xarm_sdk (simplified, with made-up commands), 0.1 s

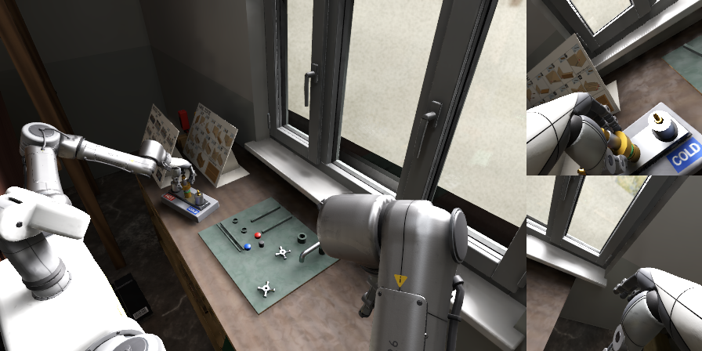R 455 -480 1224, 0 1 -100, 88 -48 0, 104, tips 9 -10 133, 25 112 135, 7 113 135, -11 113 131. L 593 483 901, -3 1 -100, -99 -10 3, 35, tips 14 -24 134, 26 -75 135, 7 -76 135, -11 -46 60. Base. Camera 101 -566 1690, 55 61 -57, 71 -70 -5
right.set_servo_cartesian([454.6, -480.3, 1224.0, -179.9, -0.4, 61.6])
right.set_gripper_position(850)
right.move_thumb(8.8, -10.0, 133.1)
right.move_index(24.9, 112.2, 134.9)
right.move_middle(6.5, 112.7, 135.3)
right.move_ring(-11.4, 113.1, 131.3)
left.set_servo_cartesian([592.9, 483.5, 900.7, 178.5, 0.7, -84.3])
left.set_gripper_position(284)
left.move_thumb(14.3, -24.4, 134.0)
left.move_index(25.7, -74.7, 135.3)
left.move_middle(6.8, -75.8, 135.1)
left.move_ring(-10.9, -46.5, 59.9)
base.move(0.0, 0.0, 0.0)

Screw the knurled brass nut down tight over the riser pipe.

left.set_servo_cartesian([592.8, 483.7, 884.0, 178.6, 0.7, -84.3])
left.set_gripper_position(160)
left.move_thumb(15.3, -38.5, 131.0)
left.move_index(24.2, -68.3, 134.1)
left.move_middle(6.7, -68.9, 133.1)
left.move_ring(-10.9, -46.5, 59.8)
base.move(-0.1, 0.0, 0.0)
